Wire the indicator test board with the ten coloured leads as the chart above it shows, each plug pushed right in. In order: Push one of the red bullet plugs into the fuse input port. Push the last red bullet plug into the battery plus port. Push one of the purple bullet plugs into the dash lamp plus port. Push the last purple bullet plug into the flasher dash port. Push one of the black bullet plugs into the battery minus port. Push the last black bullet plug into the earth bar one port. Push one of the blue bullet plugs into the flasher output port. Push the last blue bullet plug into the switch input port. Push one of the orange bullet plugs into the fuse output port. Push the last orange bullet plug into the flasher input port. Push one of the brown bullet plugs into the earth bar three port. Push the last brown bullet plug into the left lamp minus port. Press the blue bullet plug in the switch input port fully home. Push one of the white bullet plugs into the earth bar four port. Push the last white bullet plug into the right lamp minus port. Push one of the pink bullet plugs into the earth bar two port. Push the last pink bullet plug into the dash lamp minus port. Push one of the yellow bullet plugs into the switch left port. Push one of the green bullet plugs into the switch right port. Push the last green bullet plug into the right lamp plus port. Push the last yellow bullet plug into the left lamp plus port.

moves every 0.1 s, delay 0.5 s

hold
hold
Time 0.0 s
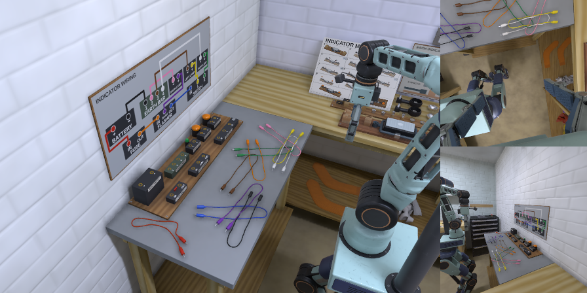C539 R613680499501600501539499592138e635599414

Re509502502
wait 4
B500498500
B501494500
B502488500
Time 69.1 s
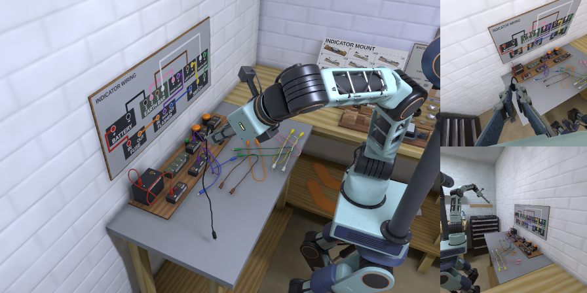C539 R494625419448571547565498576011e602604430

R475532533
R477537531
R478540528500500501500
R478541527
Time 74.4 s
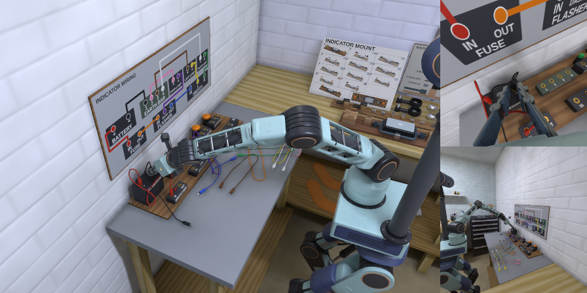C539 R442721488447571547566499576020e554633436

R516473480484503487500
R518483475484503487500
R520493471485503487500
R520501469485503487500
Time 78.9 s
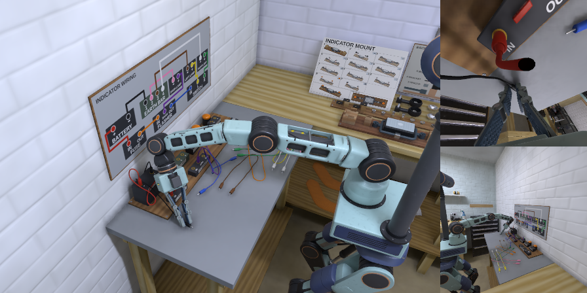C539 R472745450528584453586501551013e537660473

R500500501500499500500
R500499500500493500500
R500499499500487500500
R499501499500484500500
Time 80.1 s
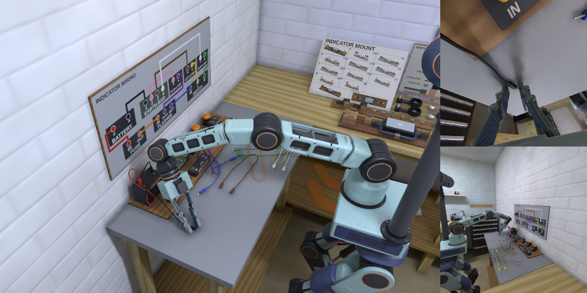C539 R477745446539584462569501572026e535664468

R497500501502489503500
R497500501503487503500
R498501501503487504500
R498501501503487504500
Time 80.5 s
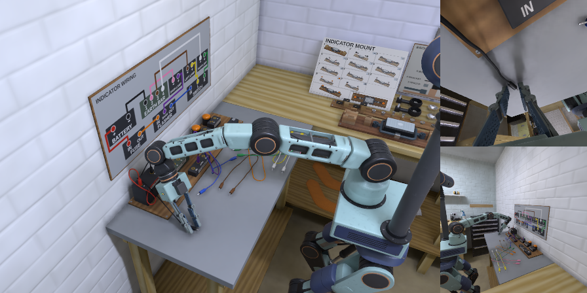C539 R477745446539585463568501574026e535665468

R497500501503488503500
R498500500502493502500
hold
hold
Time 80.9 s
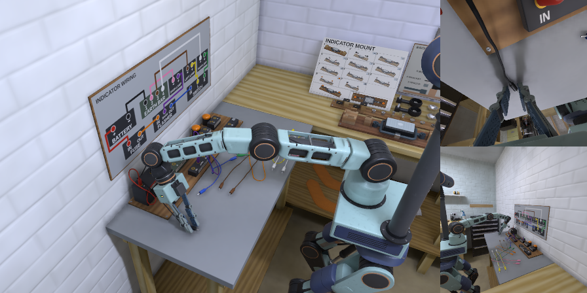C539 R476745446540588473554501584023e534668464

R499501500500500500477
hold
R500500500
hold
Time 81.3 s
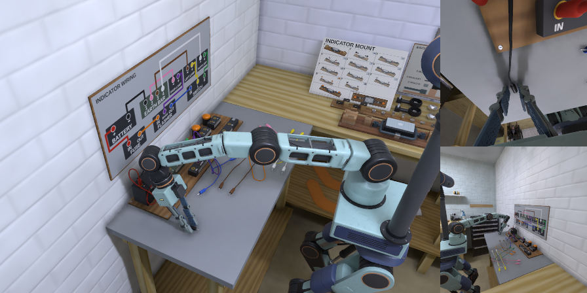C539 R475745447539590480544501590023e534668461

hold
hold
hold
hold
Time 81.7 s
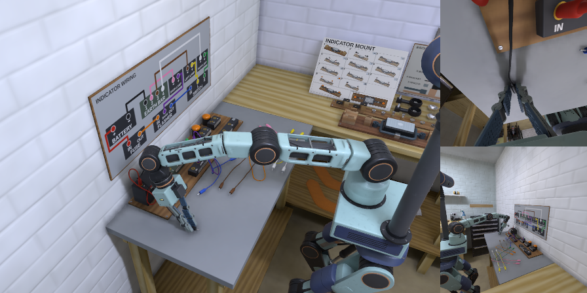C539 R475745447539590480544500590012e534669461

R500495500
R500488501500500501500
R499476502502500506500
R500465504505501511500
R501458504508501515500e531424485
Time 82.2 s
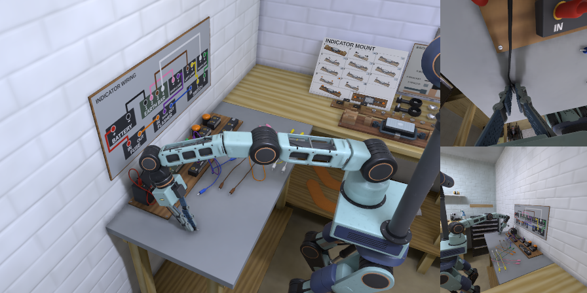C539 R475745447539590480544500590011e534669462

R501455505509501517500e537429483
R500454508509500517500
R499457513508500517500
R495461520508501517500
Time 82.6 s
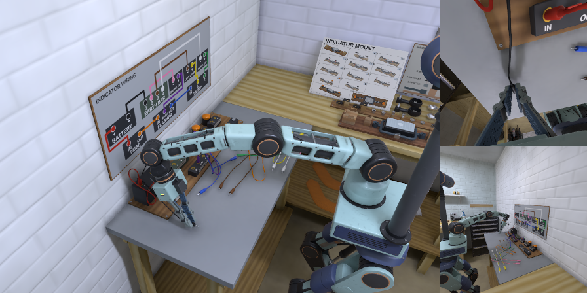C539 R475734447529594484545502589011e539653460

R493467526508501516500
R490476532508501516500
R488484537509501517500
R487492540509500517500
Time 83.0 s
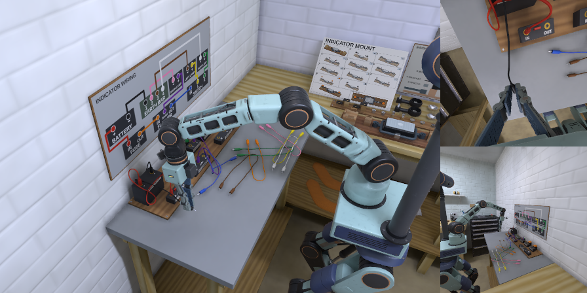C539 R475717451506600494545502589011e555625455

R486497542509500517500
R486502544508501517500
R486506543508501518500
R485509543509501518500
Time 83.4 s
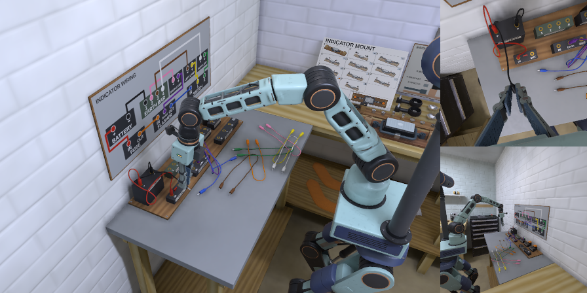C539 R470705466478597508545503589011e568613456

R486511542509501517500
R486515541509501517500
R486519539509501518500
R487527534509500518500
